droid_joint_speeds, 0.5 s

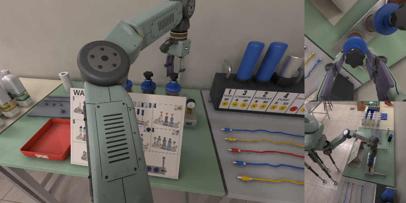R joints -24 123 93 62 59 102 -169, 805 -106 260, 0 0 -100, 78 63 0, 50. Torso joints 600. Base. Camera 243 -1 543, 79 -1 -61, -1 -100 0

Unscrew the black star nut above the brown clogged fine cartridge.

[-0.01, -0.07, -0.13, 0.01, 0.11, 0.07, 1.04, 0.59, 0.000, 0.000, 0.000, 0.000]
